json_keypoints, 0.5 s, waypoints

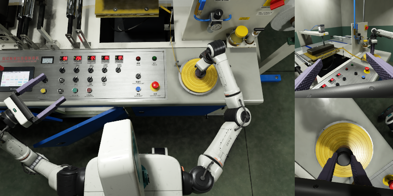R 569 -341 896, 0 0 -100, -63 78 0, 39. L 407 327 1155, 67 -73 -13, -73 -68 9, 128. Camera 152 -54 1984, 24 0 -97, -1 -100 -1
{"right": {"points": [569.5, -340.6, 1016.5, 587.9, -363.4, 896.4, 550.9, -317.7, 896.5]}, "left": {"points": [327.1, 415.3, 1170.9, 353.0, 277.0, 1161.4, 461.1, 377.4, 1148.8]}}

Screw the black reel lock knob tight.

{"right": {"points": [570.2, -340.6, 1016.2, 604.9, -338.2, 896.2, 535.3, -343.1, 896.3]}, "left": {"points": [327.5, 415.2, 1170.9, 353.4, 277.0, 1161.4, 461.4, 377.3, 1148.7]}}
